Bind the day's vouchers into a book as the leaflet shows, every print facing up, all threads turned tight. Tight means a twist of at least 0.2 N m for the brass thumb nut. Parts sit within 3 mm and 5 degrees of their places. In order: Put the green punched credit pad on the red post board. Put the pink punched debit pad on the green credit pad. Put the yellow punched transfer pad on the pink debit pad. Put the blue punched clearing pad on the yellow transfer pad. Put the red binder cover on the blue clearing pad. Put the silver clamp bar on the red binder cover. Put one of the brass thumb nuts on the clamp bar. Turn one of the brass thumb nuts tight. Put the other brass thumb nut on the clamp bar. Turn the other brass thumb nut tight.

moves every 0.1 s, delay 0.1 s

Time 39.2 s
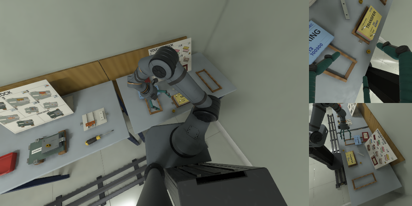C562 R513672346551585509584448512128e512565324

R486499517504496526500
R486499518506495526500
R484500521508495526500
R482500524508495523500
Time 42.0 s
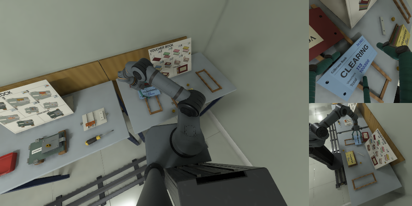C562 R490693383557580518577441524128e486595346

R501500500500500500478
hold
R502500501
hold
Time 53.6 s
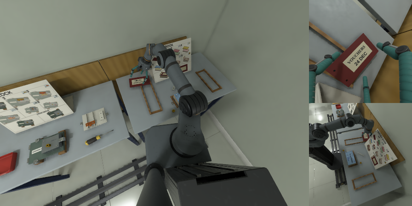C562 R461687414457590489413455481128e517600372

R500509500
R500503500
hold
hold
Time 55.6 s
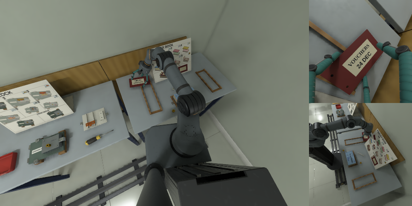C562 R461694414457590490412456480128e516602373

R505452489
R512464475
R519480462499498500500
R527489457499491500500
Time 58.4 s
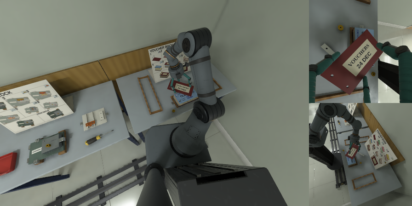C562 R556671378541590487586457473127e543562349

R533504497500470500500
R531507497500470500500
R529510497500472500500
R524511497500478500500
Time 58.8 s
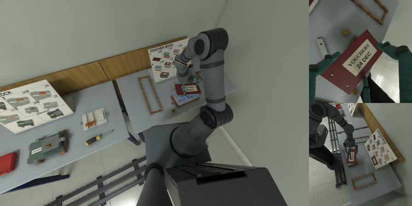C562 R571673377543590508589457516127e552559340

R517510498500484500500
R508505499500492500500
hold
R500500500
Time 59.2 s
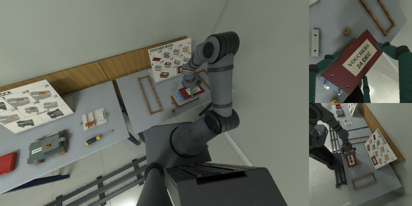C562 R578677376539590518582457538127e559559336

hold
hold
hold
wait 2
R490500494
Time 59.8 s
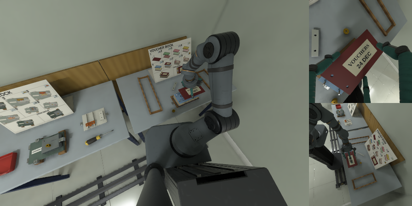C562 R578677376539590518582457538127e559559336

R480502489
R478503489500499499500
R483504491
R491506495500500500500
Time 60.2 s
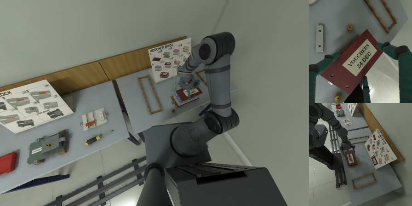C562 R572678372540590519581456538127e554559334

R497507498
R500507499
R500506500
R500504500
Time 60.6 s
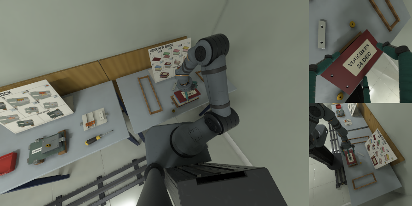C562 R570681371540590519581456538127e551561335

hold
hold
hold
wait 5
R500501500
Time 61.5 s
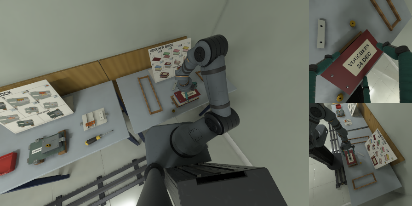C562 R570682371540590519581456538127e551562335

R500503500
R500505500
R500505500
R500505500
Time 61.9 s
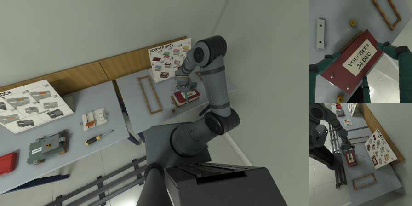C562 R570683371540590519581456538127e551563336

R500504500
R500502500
hold
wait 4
R500503500
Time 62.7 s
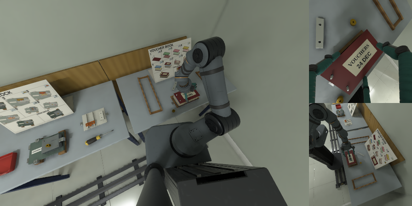C562 R570685371540590519581456538127e551564337

R500505500
R500503500
hold
hold
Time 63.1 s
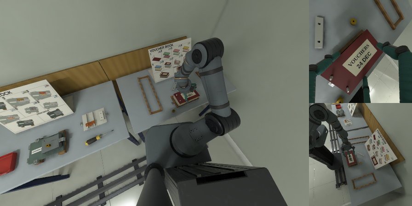C562 R570686371540590519581456538127e550565337

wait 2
R500500500500500500510
hold
R500501500502500501500
R501504500506500503500
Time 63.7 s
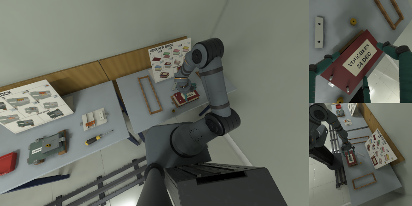C562 R570686371540590519581456538128e550565337

R501507500511500505500
R501512500515500507500
R500513501514500507500
R499507501509500504500
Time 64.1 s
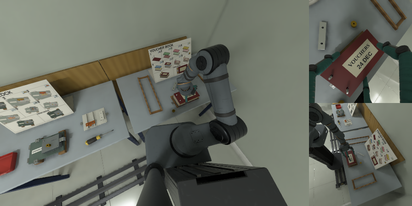C562 R570688371534589531584456532128e555568328

R499498500
R500490498e502488496
R502484497e503481498
R503480495e503478498
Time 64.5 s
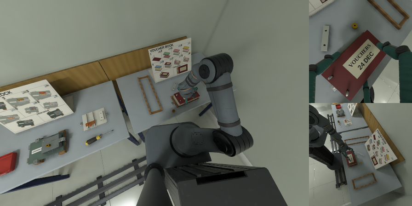C562 R570688370531587538586457528128e556569322

R503478494500500500500e504477495
R502477495
R502482496
R501491498
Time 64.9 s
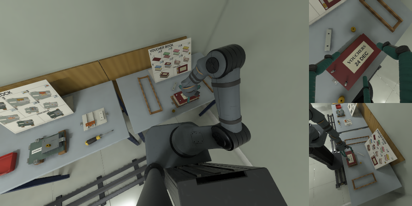C562 R571678368530587539586458529128e558559319

hold
hold
hold
R497501506499503503493
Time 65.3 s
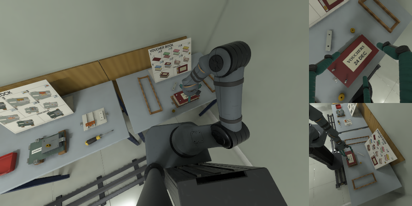C562 R571676368530587538586457529128e559557318

R492501512498507506481
R488502518497510508500
R485502521496512509474
R484502522496512510500
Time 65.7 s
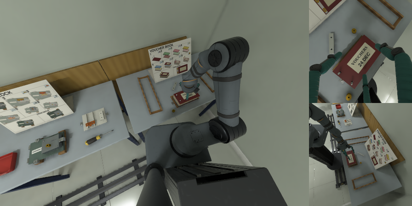C562 R568676372527590533591465521114e559556324

R484502522496513510478
R485501522495514510500
R484501522495514509484
R483502523495514508500
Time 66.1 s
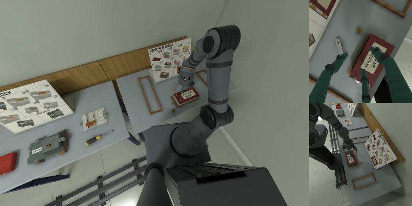C562 R561677382518596522598481504084e556554339

R484502522495514508482
R485504522495514508500
R485507523494514507493
R484512523494514507500
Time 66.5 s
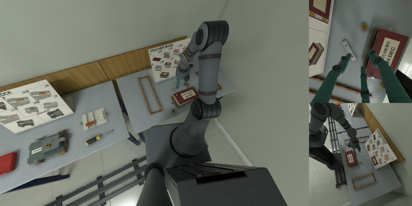C562 R554678392509599510598493484062e553557350

R484516522495513506500
R488516517497510504500
R492513512498508503500
R496507506
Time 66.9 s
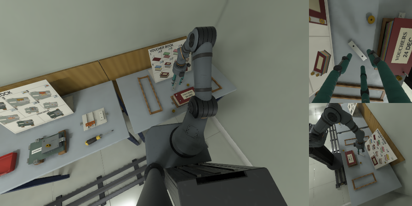C562 R547684401501600500594499466058e551567361

hold
hold
R501500500
R501502501
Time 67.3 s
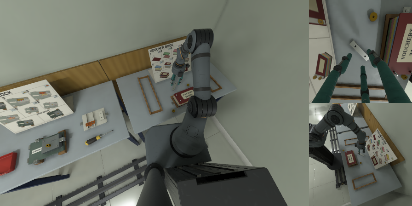C562 R546686403500600499593500462058e551569363

R501510503
R502519505
R501521504
R500520501
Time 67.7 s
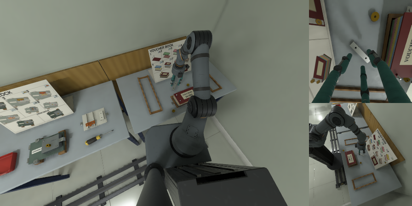C562 R546690404500600500593500462058e551573365

R500517500
R500515500
R500509500501500500500
hold
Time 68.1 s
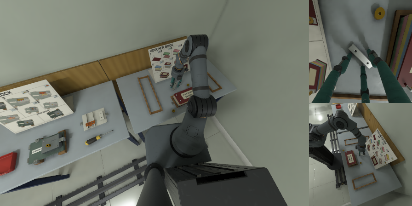C562 R546698404500600499593500462058e551578368

hold
hold
R500500500500500500466
hold
hold
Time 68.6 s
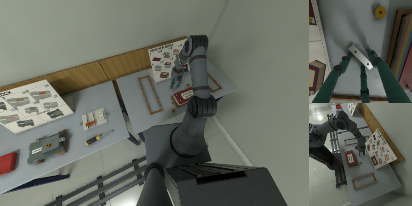C562 R546699404500600501593500462058e551578368

hold
hold
hold
hold
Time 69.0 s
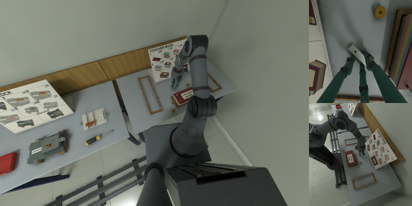C562 R546699404500600501593500462034e551578368

hold
hold
hold
hold
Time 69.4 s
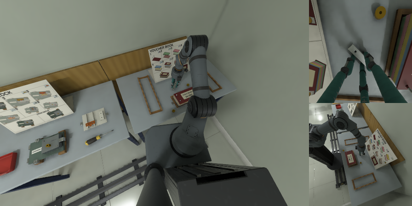C562 R546699404500600501593500462033e551578368

R500498500
R500494500
R500483500
R500472499499502500500
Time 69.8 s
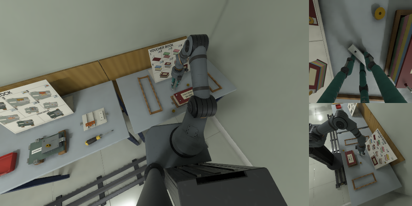C562 R546697404500600500593500462033e551578368

R501465494499513500500
R503464487500525499500
R505472482500534499500
R505481479499539500500
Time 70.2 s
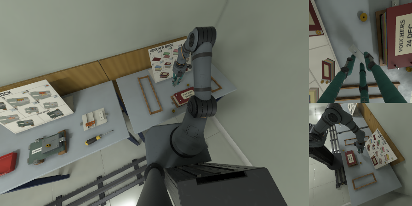C562 R547682401500600501580501439033e551567361

R505487479499541500500
R506489480499542500500
R506490479499542500500
R505491479499541500500
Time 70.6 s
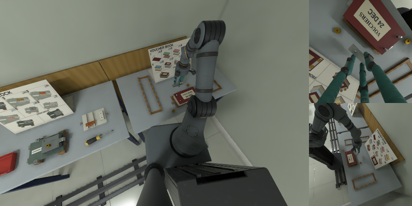C562 R550676391500600501528501404033e553558354

R505493479499541499500
R505496479499541499500
R505499479500541500500
R505502479500541500500
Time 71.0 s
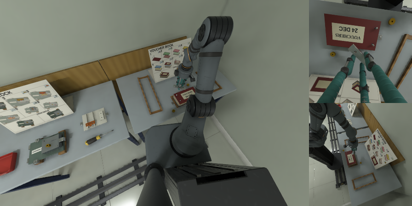C562 R553674382500600500465500406033e554553348

R506504479499541499500
R505506481499539499500
R504506484500532500500
R503504488500524500500
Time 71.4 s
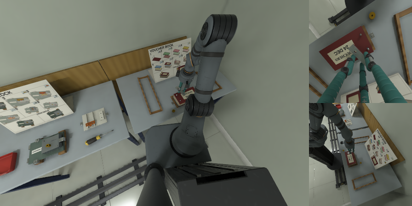C562 R555676373500600500418500443033e555550345

R502502493499513500500
hold
hold
hold
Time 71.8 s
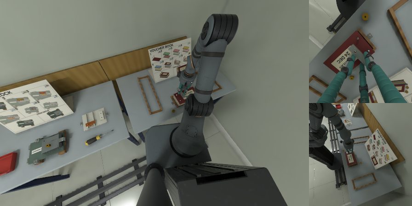C562 R556677371500600499410500457033e555550345

R494501489501500500500
R489503479501501500500
R489504480
R492505486
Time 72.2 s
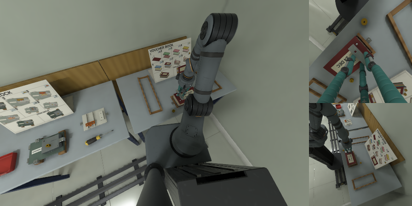C562 R553678365500600501409500458033e554549344

R496507493e500504503
R499508498e503506504
R501507500
R500506500
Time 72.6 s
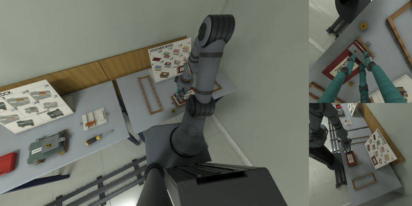C562 R551681363500600500409500458033e552550345

R499504500
R500501500
hold
hold
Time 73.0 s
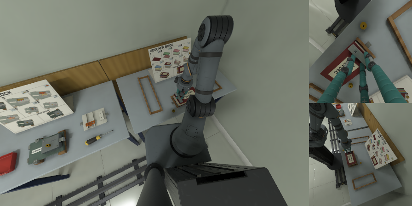C562 R551682363500600500409500458033e553552346

hold
R500500499
R500502499
R500503500e503503500
R500504500e503504500
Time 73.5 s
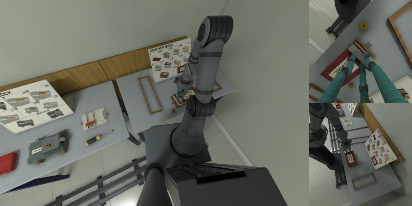C562 R552683362500600500409500458033e553552347

R501505499e502503502
R500503500e501503502
Re500501500
hold
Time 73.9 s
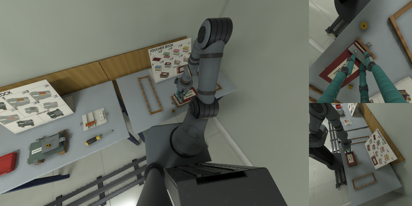C562 R552684362500600500409500458033e554553347

hold
R500501500
R500502500
hold
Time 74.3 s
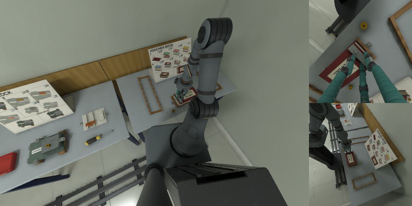C562 R552685362500600500409500458033e554554347

hold
hold
R500500500500500500525
hold
hold
